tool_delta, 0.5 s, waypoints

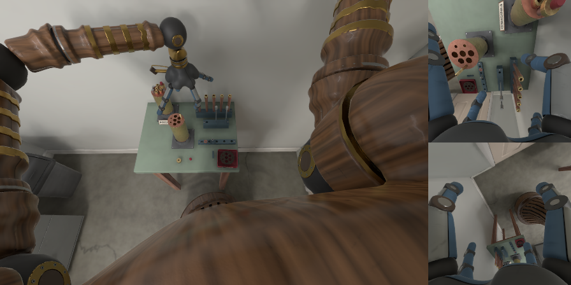R 667 402 283, 0 100 0, -93 0 -37, 195, tips 0 -110 179, 109 0 179, 0 109 179, -109 0 179. L -124 583 503, 0 100 -1, -67 1 75, 117, tips 0 74 179, 145 0 158, 0 -62 179, -146 0 158. Base. Camera 829, 0 91 42, 100 0 0

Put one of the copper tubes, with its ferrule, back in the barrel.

R500500500 L446517522500500515459t500479500i500500500m500524500r500500500 B500500500
